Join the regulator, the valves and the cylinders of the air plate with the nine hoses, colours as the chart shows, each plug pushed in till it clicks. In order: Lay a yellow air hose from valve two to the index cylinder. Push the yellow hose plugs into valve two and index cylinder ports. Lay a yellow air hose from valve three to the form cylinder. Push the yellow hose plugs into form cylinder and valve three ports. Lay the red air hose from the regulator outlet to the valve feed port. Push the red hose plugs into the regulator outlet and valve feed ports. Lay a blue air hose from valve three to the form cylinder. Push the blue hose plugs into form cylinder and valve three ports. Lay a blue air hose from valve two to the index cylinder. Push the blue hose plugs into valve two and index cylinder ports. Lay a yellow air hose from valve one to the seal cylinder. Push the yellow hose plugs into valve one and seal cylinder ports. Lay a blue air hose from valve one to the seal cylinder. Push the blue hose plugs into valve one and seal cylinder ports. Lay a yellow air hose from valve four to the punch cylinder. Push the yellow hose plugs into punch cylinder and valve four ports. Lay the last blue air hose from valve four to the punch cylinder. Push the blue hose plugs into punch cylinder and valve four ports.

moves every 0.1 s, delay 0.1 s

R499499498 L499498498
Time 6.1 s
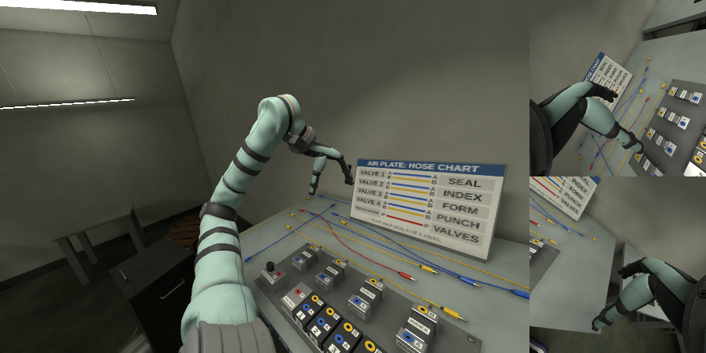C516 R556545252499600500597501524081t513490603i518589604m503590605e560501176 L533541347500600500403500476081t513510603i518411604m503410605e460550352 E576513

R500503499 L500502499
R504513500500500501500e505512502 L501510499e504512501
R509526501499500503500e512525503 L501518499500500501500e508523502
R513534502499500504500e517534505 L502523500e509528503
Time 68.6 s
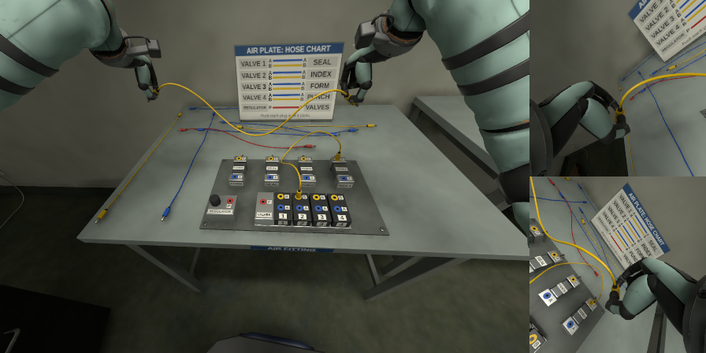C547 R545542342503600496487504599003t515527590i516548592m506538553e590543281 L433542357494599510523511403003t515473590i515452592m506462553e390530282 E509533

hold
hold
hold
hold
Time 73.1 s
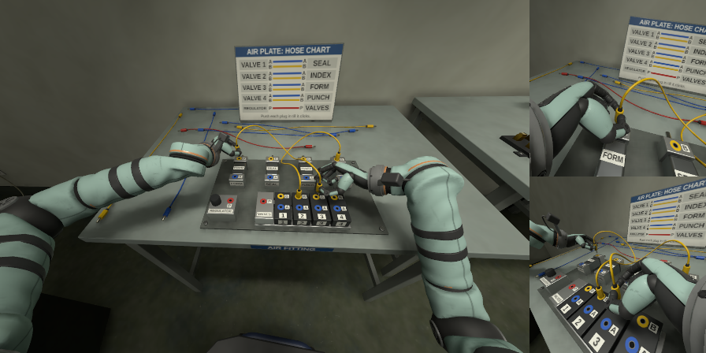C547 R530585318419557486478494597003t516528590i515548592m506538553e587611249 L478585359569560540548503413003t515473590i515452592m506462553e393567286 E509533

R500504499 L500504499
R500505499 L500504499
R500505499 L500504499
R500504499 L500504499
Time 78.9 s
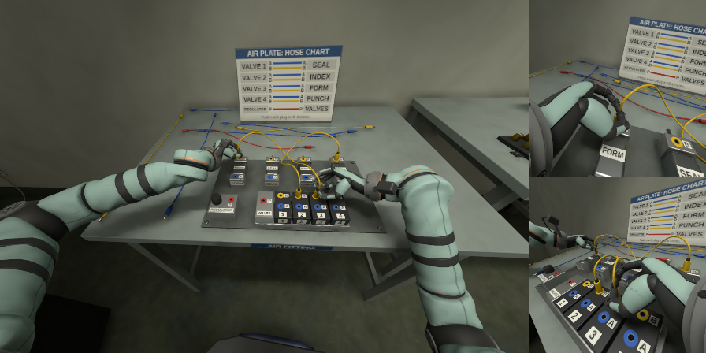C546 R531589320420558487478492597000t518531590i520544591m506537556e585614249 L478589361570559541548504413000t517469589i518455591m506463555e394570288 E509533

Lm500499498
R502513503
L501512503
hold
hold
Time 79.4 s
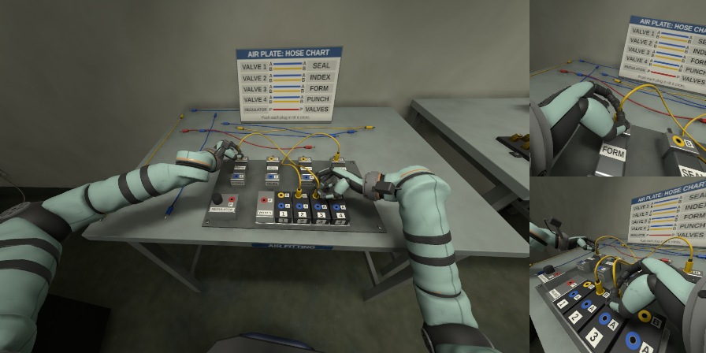C546 R530589320420558487478491597000t518531589i517545590m506537554e585614250 L479589362570558542548505412000t517469589i518455591m506462553e395571289 E509533

R502505503t498506498i500493498 L501504503t498494498i499507497m500500501
R502499503t498501500i500499500m500500503 L501498503t498499500i499502499m500501504
R502498503t498496501i499506501m500499507 L501497502t498504501i499493501m499500506
R503497501t498495501i499509501m500500507 L500497500t499505501i499490501m499501507
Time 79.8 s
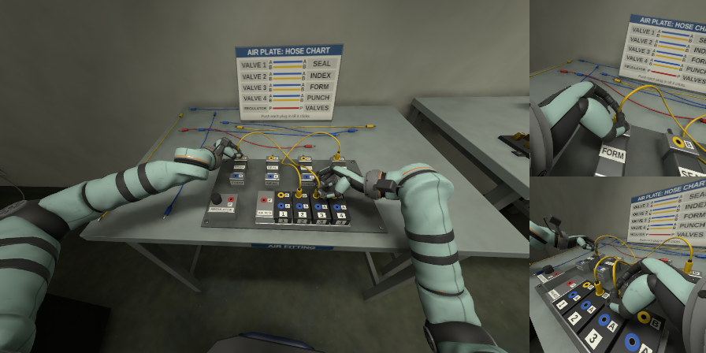C546 R530588319420559487478493597000t517529590i516545591m506537555e586613249 L478588361569559541548504413000t516470589i516456590m506463555e395569287 E509533

R510492500t497496500i499508501m499500505 L492493494t499505501
R518484499t496497500m499500503 L484486487t499504501m500501503
R521470499t499499500e518482511 L481474484t499502501m500500502
R518461501500500498500t499498500i499503500m500500501e519475519 L480465486500500501500t499503500i499497500
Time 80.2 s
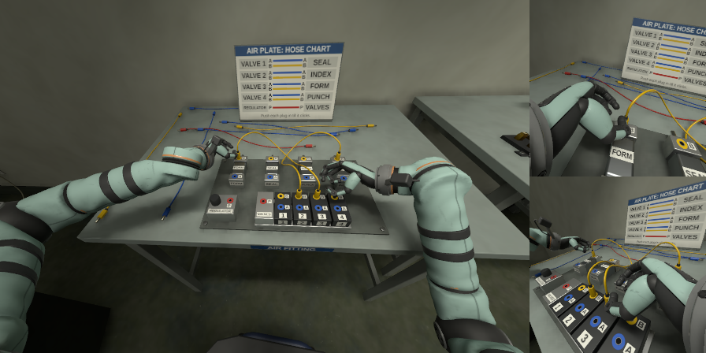C547 R535583319420559487478493597008t514524590i515554592m505536562e589610248 L474584357570559541548504413008t515476590i515446592m505464561e390566283 E509533

R507464507500502492500t500498500 L473464492498501505500t500502500
R496472512500504486500t500498500 L465468498495501510500
R487481513500505484500i500501500 L460478502493501514500
R483488513500505483500 L459486505492501516500
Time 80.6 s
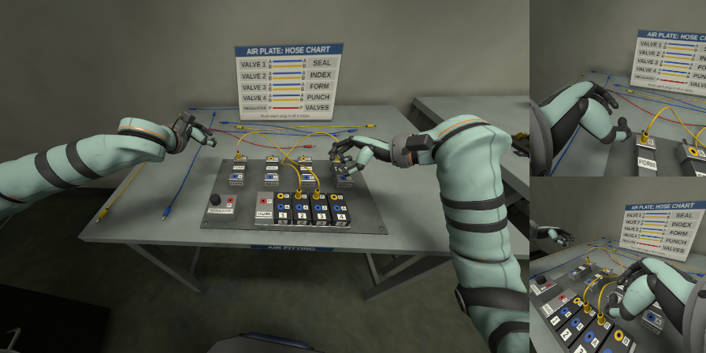C547 R537570323429570489481496598011t514523590i514556592m505536563e597597259 L460570355563568538547505412011t514478590i514443592m505464562e382551277 E509533

R481491513500505482500e492469528 L459490506492502516500
R482492513500505483500 L459492507492502516500
R482492512500505483500 L458492507492501517500
R482492512500506482500 L460491506492501517500
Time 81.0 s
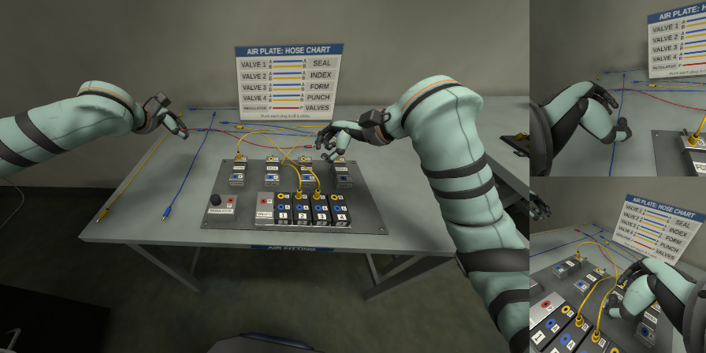C547 R530567330449586493488501599011t514522590i514557592m505536563e596582271 L442567357545585527544505410012t514478590i514443592m505463562e379541272 E509533

R481491513500506483500 L460492506491501517500
R482492513501505483500 L460492507491501517500
R482492512501505483500 L460492507492502517500
R481492512500505483500e469471517 L461492506493502517500
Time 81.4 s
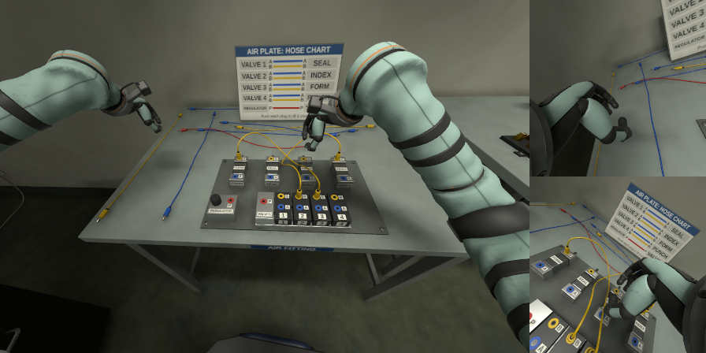C547 R522564336474597497497503600011t514522590i514557592m505536563e588566281 L423564360523596514541504409012t514478590i514443592m505463562e380538271 E509533

R481492512500505483500e465473515 L460492506492501517500
R482493512500505482500 L460492506492501517500
R482493512500505482500 L461492506492501517500
R482492512501505483500 L461493507493501517500
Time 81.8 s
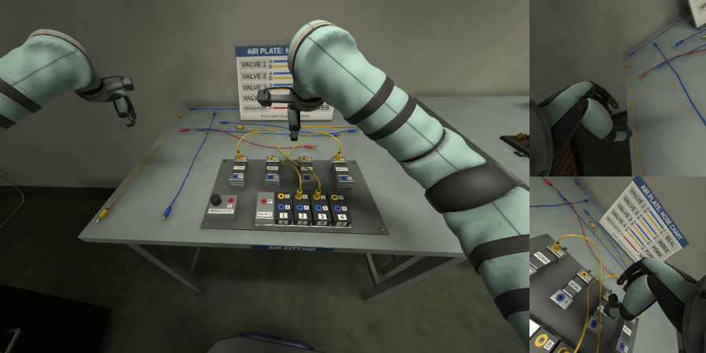C547 R515561342501600496506503600011t514522590i514557592m505536563e574552288 L404561363499600502537502407012t514478590i514443592m505463562e382536274 E509533

R482493512501504484500 L463493506493501516500
R484494510500504485500 L466493505493501515500
R488495507500503488500 L473495504495501513500
R492497505501502492500 L482496503497501510500
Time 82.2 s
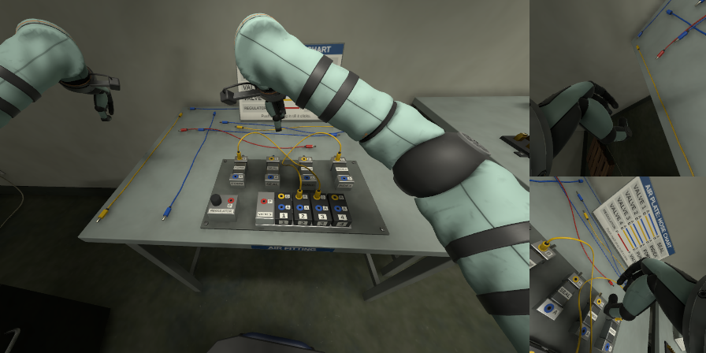C547 R508559347524597495513501599012t514522590i514557592m505536563e557542289 L387559366477597491535500406012t514478590i514443592m505463562e385536278 E509533

R497498502501501496500 L491496501
hold
R501499497
hold
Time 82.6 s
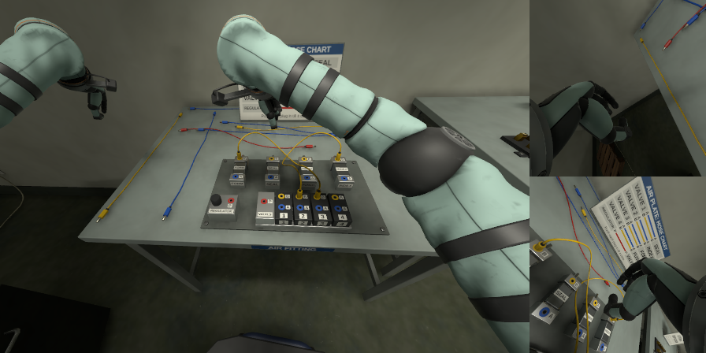C547 R507558349530595496515500599012t514522590i514557592m505536563e550540289 L383558366471595489535500406012t514478590i514443592m505463562e386537280 E509533

hold
hold
L502499498
R502499497
hold
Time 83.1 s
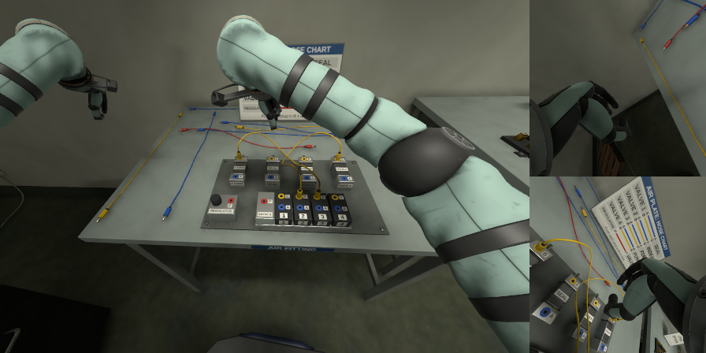C547 R507558349530595496515500599012t514522590i514557592m505536563e550540289 L383558366470595489535500406012t514478590i514443592m505463562e386537279 E509533

hold
hold
B503500498
B513501493
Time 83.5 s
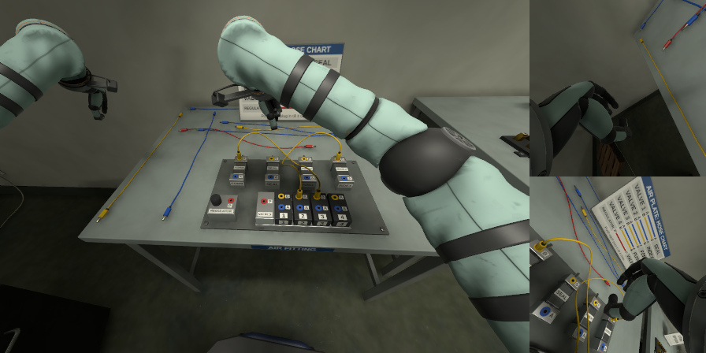C547 R507558349530595496515500599012t514522590i514557592m505536563e551540289 L383558366471595489535500406012t514478590i514443592m505463562e386537279 E509533

B526503487
B537504480
B546504475
B551504473
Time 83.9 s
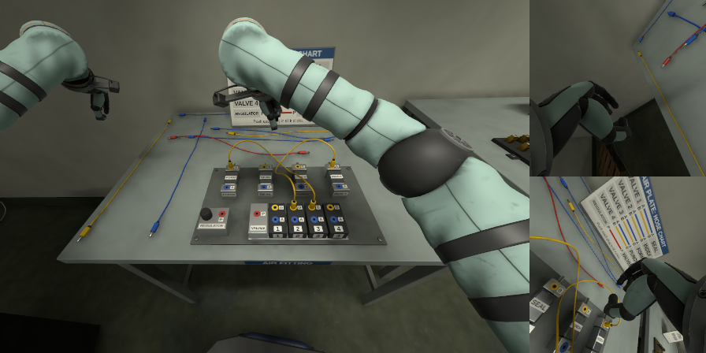C546 R507559350530595496515500599012t514522590i514557592m505536563e550540288 L384559368471595489535500406012t514478590i514443592m505463562e386537278 E509533

B551504473
B546504475
B538504479
L500496494 B528503485
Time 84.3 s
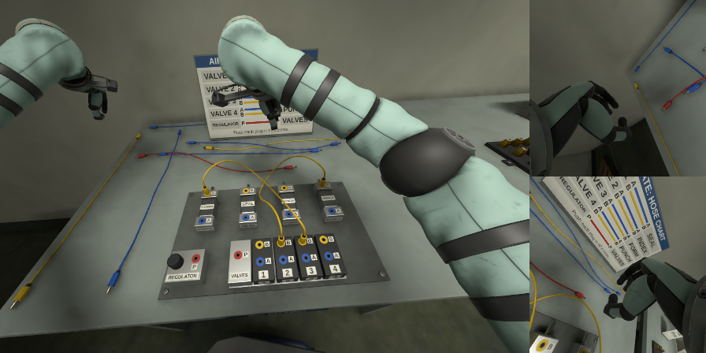C547 R507559348529595495514500599012t514522590i514557592m505536563e550540286 L383559366470595489535500406012t514478590i514443592m505463562e385536275 E509533

B515501492
hold
hold
hold
